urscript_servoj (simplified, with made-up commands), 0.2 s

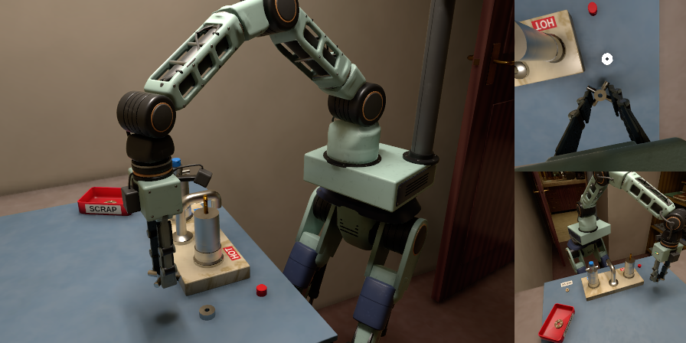R joints 10 46 18 74 -14 63 26, 629 10 115, -1 0 -100, 28 96 0, 36. Torso joints 364. Base. Camera 992 601 581, -66 -65 -39, -70 71 0
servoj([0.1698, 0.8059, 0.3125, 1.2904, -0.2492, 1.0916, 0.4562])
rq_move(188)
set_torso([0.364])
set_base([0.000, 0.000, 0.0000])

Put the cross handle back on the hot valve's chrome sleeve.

servoj([0.2198, 0.7038, 0.3613, 1.3372, -0.2484, 1.1564, 0.2855])
rq_move(254)
